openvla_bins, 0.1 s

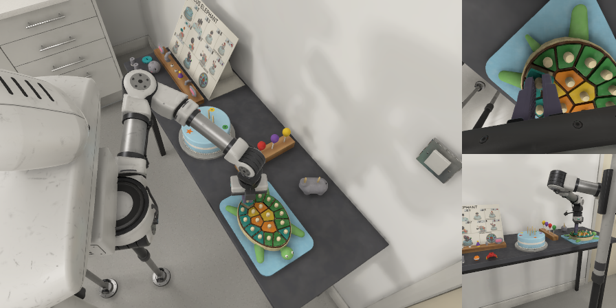R 55 151 1079, 0 57 82, 100 -7 4, 11. Base. Camera 1828, 0 -56 -83

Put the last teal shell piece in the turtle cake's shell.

128 129 130 128 128 128 0 128 128 128
